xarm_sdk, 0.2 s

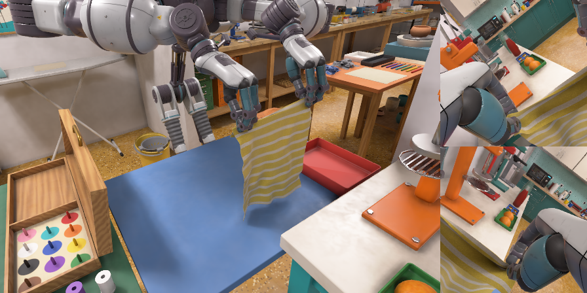R 850 -273 306, 20 1 -98, 98 7 20, 0, tips 21 53 151, 29 70 153, 6 68 152. L 853 -62 310, 20 0 -98, -97 15 -20, 0, tips 22 -53 151, 25 -71 154, 6 -64 152. Base. Camera 1302 -621 585, -73 46 -51, 55 83 -5
right.set_servo_cartesian([850.0, -272.9, 305.7, 168.4, 0.1, 94.2])
right.set_gripper_position(0)
right.move_thumb(21.3, 53.4, 150.5)
right.move_index(29.3, 69.7, 153.4)
right.move_middle(6.0, 67.8, 151.9)
left.set_servo_cartesian([852.9, -61.6, 310.4, -168.4, 1.7, -98.4])
left.set_gripper_position(0)
left.move_thumb(22.2, -52.7, 150.9)
left.move_index(25.2, -70.8, 154.1)
left.move_middle(5.7, -64.4, 151.8)
base.move(0.0, 0.0, 0.0)

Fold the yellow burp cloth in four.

right.set_servo_cartesian([851.1, -275.0, 304.7, 168.5, 0.5, 93.9])
right.move_thumb(25.6, 80.0, 137.4)
right.move_index(29.1, 50.7, 145.1)
right.move_middle(6.4, 61.4, 148.9)
left.set_servo_cartesian([853.8, -59.5, 309.4, -168.5, 1.9, -98.1])
left.move_thumb(25.8, -80.7, 137.1)
left.move_index(28.6, -47.3, 144.2)
left.move_middle(6.6, -59.2, 149.4)
